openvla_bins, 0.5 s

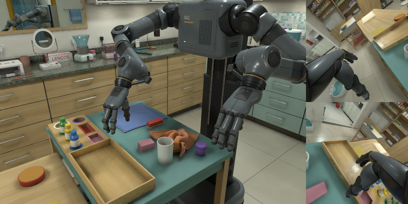R -126 80 871, 2 92 38, -50 34 -80, 87, tips 17 -5 124, 28 99 125, 6 98 125, -13 40 66. L 215 89 651, 1 92 39, 71 -29 64, 96, tips 17 13 122, 29 -106 123, 6 -107 125, -18 -107 121. Base. Camera 544, -2 -92 -39

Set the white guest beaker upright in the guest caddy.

214 142 106 128 117 124 233 128 128 128 128 128 128 128 128 128 128 128 128 128 128 128 128 128 128 255 128 128 128 128 128 128 128 128 128 128 128 128 128 128 128
